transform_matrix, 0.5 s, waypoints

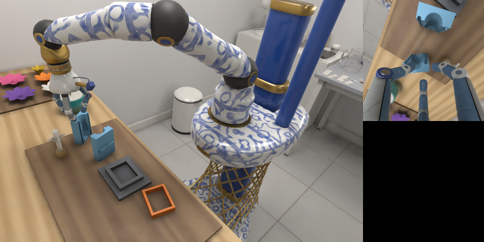R 512 -294 141, -7 2 -100, 100 3 -7, 39, tips 0 -28 146, 24 14 147, -24 14 147. Base. Camera 706 392 602, -58 -57 -59, -74 66 9
matrix: -0.024 0.997 -0.073 0.512 1.000 0.025 0.018 -0.294 0.020 -0.073 -0.997 0.141; gripper: 0.039; thumb: 0.000 -0.028 0.146; index: 0.024 0.014 0.147; middle: -0.024 0.014 0.147
base: 0.000 0.000 0.000

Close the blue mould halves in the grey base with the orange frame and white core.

matrix: -0.025 0.998 -0.064 0.514 0.999 0.026 0.018 -0.295 0.020 -0.063 -0.998 0.135; gripper: 0.041; thumb: 0.000 -0.029 0.147; index: 0.025 0.014 0.147; middle: -0.025 0.014 0.147
